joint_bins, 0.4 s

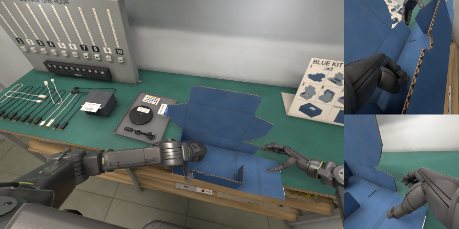R joints -5 36 11 93 93 -66 -12, 445 -288 843, -8 77 -64, 98 17 7, 72, tips 13 -3 104, 18 81 105, 3 81 105, -11 82 102, -23 82 89. L joints 33 30 -72 116 15 -58 36, 405 -33 813, 11 -10 -99, -71 69 -15, 0, tips 11 -39 99, 20 -37 104, 3 -38 103, -10 -42 103, -23 -44 92. Torso joints 733. Base. Head 12 50. Camera 125 15 1399, 63 13 -77, 21 -98 0

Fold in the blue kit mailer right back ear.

104 119 126 164 113 145 146 230 128 128 128 128 128 128 128 128 128 128 128 128 128 128 128 128 128 128 128 128 128 128 0 128 128 128 128 128 128 128 128 128 128 128 128 128 128 128 128 128 128 128 128 128
